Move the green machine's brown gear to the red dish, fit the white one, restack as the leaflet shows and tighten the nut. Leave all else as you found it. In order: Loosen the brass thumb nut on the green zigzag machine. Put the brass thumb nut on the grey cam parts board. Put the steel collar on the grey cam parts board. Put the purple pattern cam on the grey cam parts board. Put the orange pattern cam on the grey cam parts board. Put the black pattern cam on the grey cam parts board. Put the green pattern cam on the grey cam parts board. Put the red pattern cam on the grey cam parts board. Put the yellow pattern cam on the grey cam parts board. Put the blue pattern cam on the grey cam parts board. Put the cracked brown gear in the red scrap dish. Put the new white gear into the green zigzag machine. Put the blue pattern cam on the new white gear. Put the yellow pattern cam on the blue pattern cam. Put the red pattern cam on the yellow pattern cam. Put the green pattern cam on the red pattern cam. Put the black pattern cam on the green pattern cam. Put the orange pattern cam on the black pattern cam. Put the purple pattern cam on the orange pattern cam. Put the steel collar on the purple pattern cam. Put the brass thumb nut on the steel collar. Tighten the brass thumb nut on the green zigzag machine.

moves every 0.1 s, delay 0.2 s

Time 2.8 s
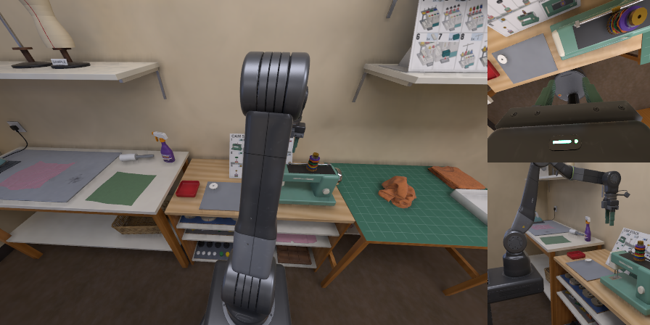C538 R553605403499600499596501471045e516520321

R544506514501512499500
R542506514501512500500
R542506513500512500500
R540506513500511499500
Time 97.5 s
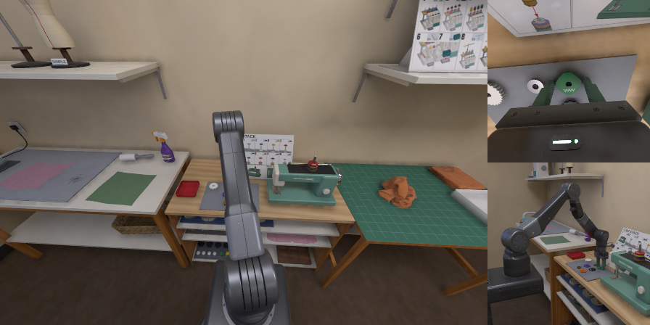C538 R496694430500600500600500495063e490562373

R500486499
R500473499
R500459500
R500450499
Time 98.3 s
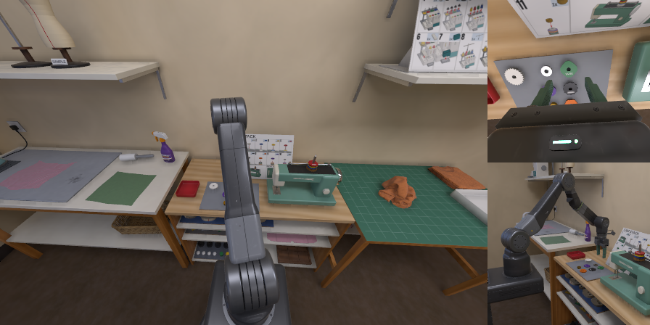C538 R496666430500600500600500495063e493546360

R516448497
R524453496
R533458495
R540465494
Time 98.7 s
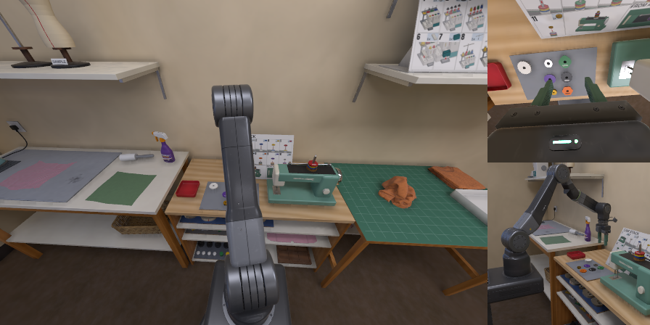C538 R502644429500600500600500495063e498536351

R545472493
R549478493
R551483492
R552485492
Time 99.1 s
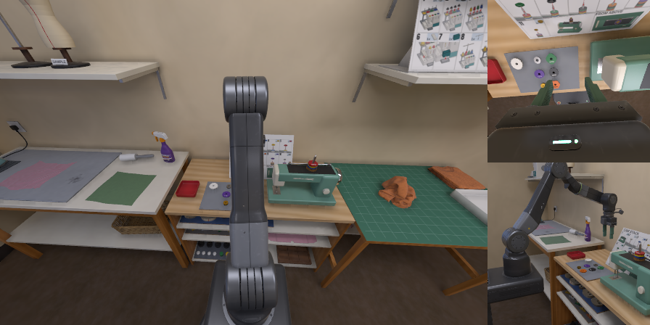C538 R521632427500600500600500495063e506532345

R552486492
R552486492
R551486492
R551485492
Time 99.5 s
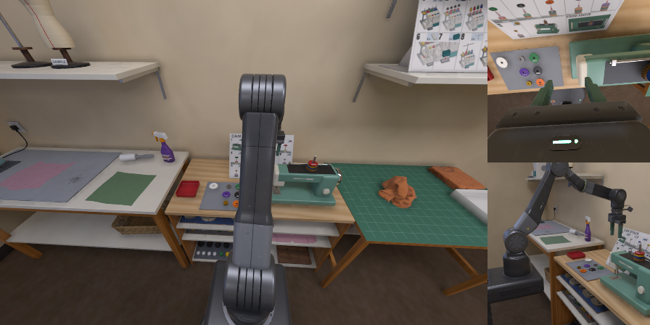C538 R543626424500600500600500495063e516531343

R551486492
R552487492
R552488492
R551489492
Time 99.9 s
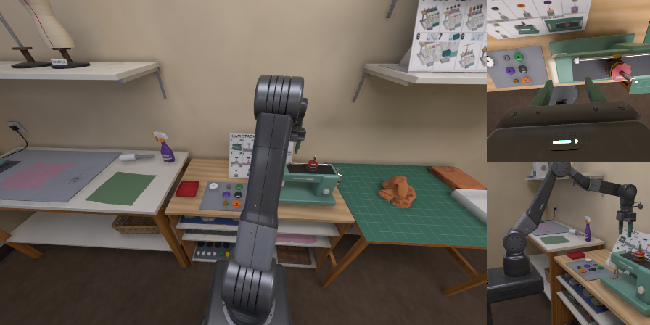C538 R566620421500600500600500495063e525532343

R550491492
R544495493
R533498494
R521502496
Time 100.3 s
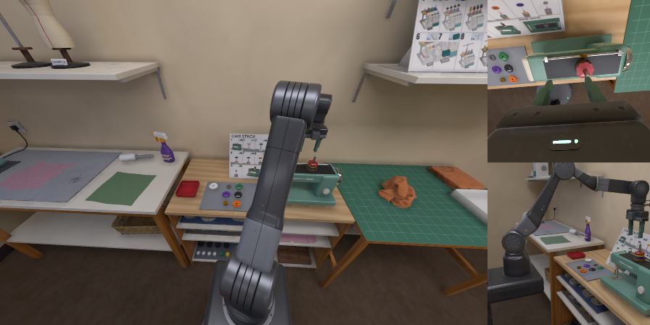C538 R585616419500600500600500495063e533535344

R511507498
R504508499
R500504499
hold
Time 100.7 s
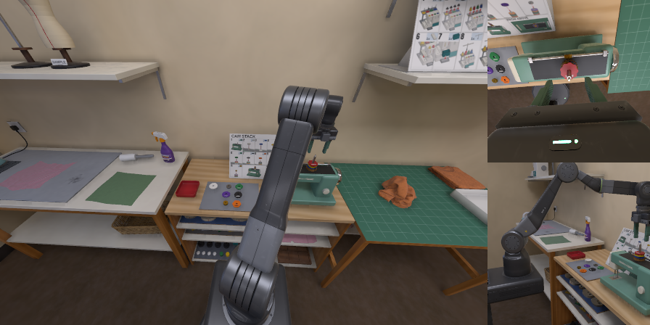C538 R594619418500600500600500495063e538538346

hold
R499505499
R498513499
R498523499
R499529498
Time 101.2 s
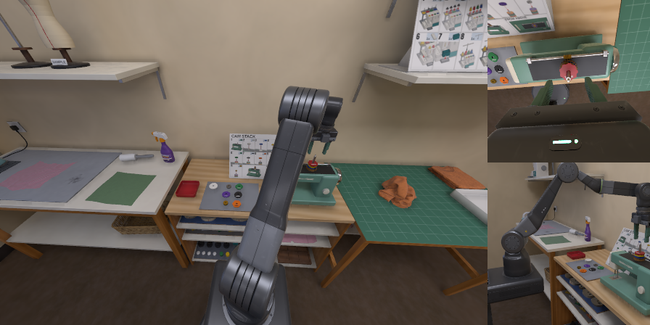C538 R594620417500600500600500495063e539539346

R499528498
R499522498
R499514499
R499508499
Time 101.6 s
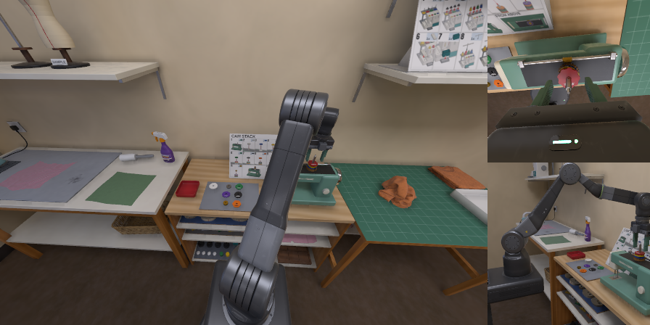C538 R594633417500600500600500495063e540541349

hold
R499500499
R499499499500500500460
R499499499500500500460
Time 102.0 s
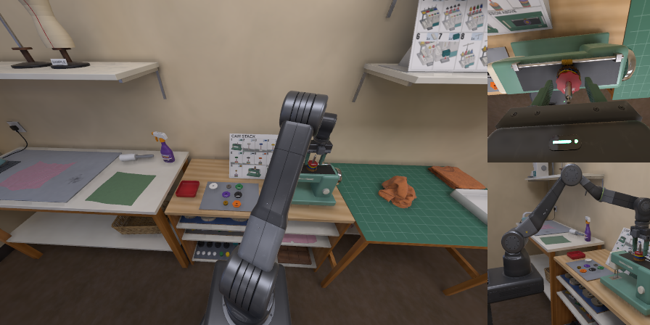C538 R594636417500600500600500495063e541542350

R499499499500500500460
R499499499500500500460
R499499499500500500490
R499499499500500500490
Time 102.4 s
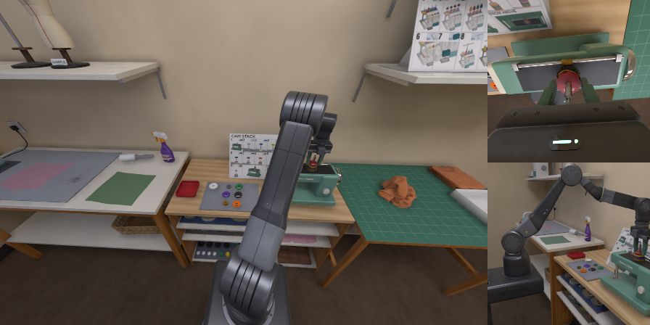C538 R594636417500600500600500495047e541542350

R499499499500500500490
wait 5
R498490499
R498479500
R499469499
R498465499
R498466499
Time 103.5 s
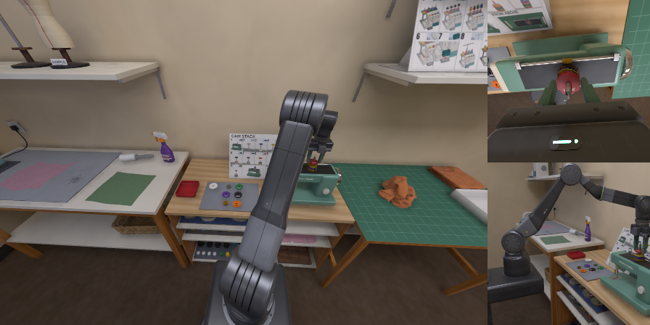C538 R593632417500600500600500495047e540541349

R497473499
R492482497
R484489495
R471496492
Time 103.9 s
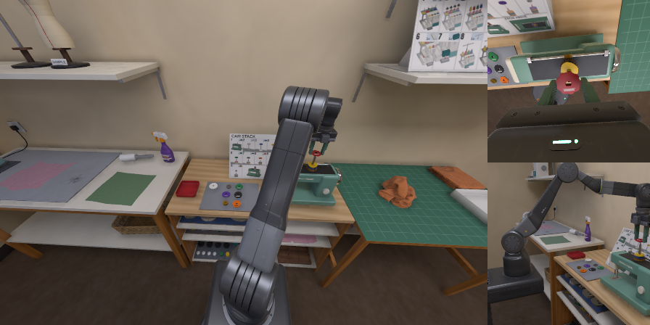C538 R593619417500600500600500495047e538538346

R460500489
R452503486
R448504485
R446506485
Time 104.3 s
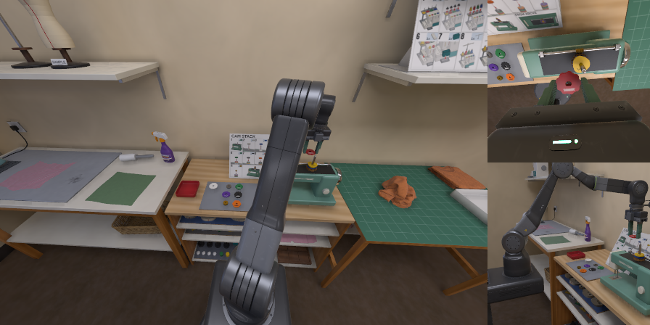C538 R582617414500600500600500495047e532532341

R446508485
R447509485
R447509485
R447509485
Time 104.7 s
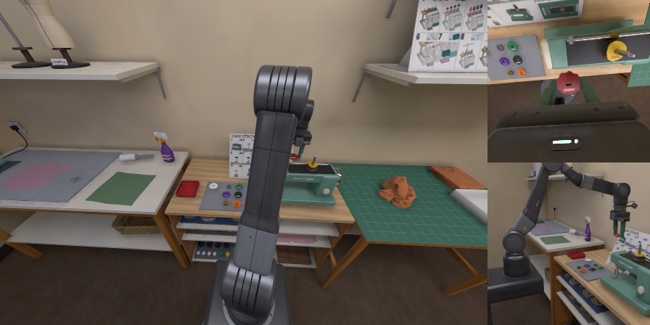C538 R560620408500600500600500495047e521525332

R447510485
R449513486
R451518486
R456527487
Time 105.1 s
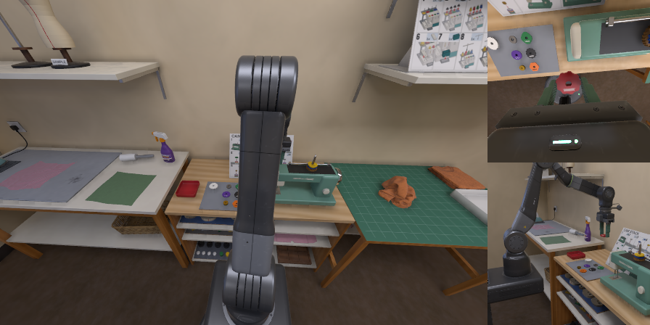C538 R534625401500600500600500495047e510521324

R462536489
R471544492
R480549494
R489552496
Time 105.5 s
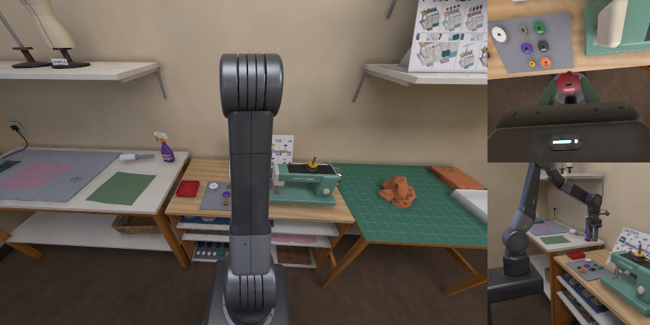C538 R516638397500600500600500495047e504522327

R495553498501500500506
R498554499
R500554499
R501554499
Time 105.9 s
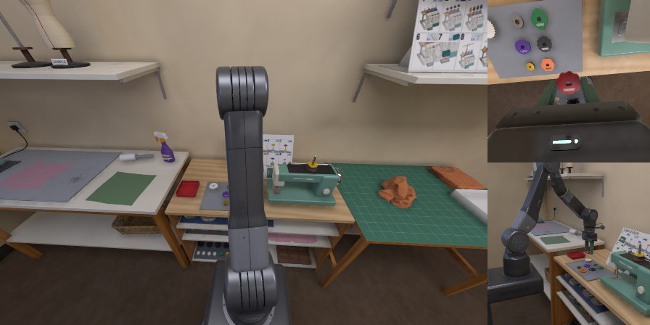C538 R512661395500600500600500495047e501530343

R501552498
R500545498
R500535499
R500524499
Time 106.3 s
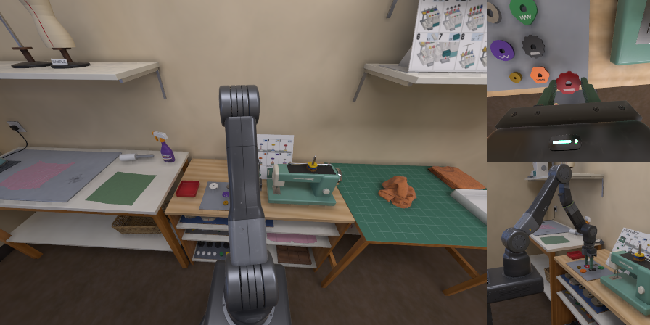C538 R512685395500600500600500495048e499544359

R501514499
R501506499
hold
hold
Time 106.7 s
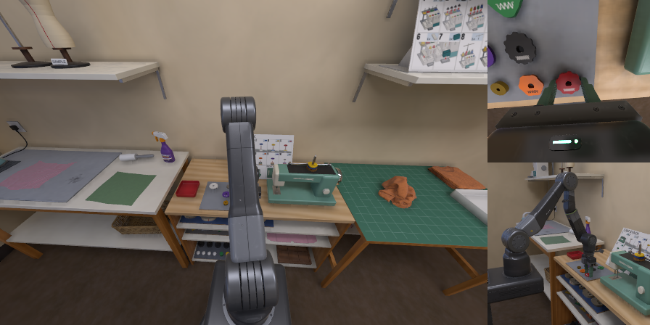C538 R512694395500600500600500495048e499549364

R500500499500500500515
hold
hold
hold
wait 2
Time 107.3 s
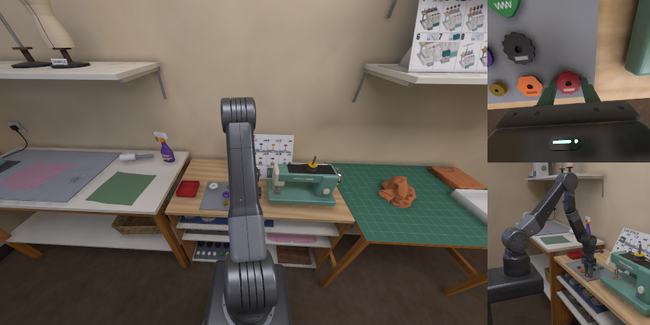C538 R512694395500600500600500495062e499549364

R500494500
R500485500
R500472499
R500458499
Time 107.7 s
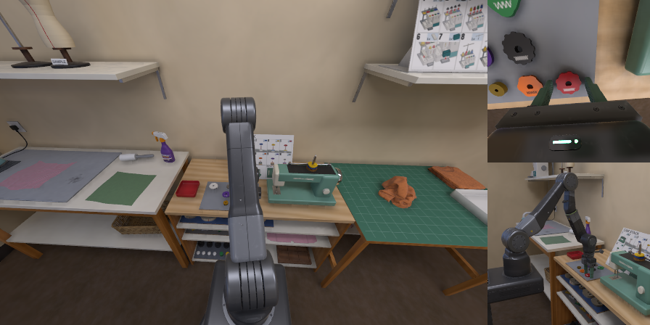C538 R512694395500600500600500495063e499549364

R500449499
R500445499
R500444499
R500444500
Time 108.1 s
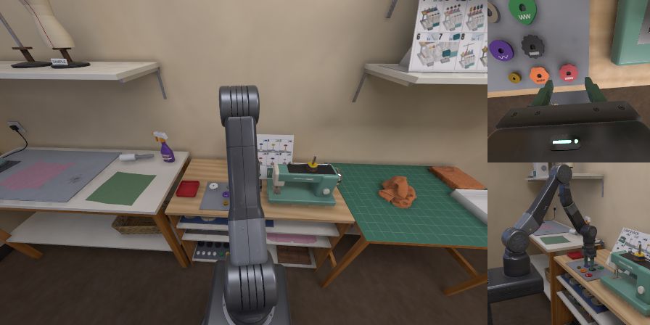C538 R512677395500600500600500495063e500537352

R502445500
R506445501
R513447503
R522450506
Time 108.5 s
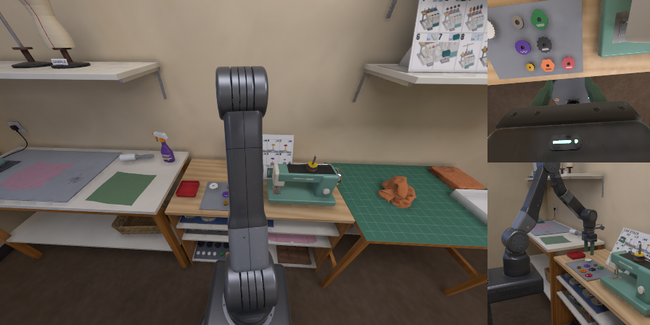C538 R512653395500600501600500495063e502525334

R531457508
R540465510
R546474512
R550482513
